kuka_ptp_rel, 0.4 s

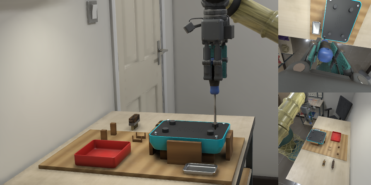R joints 118 20 95 112 -60 -93 -74, 508 114 1129, 0 1 -100, -20 -98 -1, 31. Torso joints 528. Base. Camera 394 1362 1339, 25 -95 -20, -97 -25 -4

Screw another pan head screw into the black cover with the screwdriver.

PTP_REL {A1 -6.69, A2 -0.98, A3 7.04, A4 -0.07, A5 -3.46, A6 -5.94, A7 -43.22}
GRIP(0.0)
SET_torso({t1 1.5})
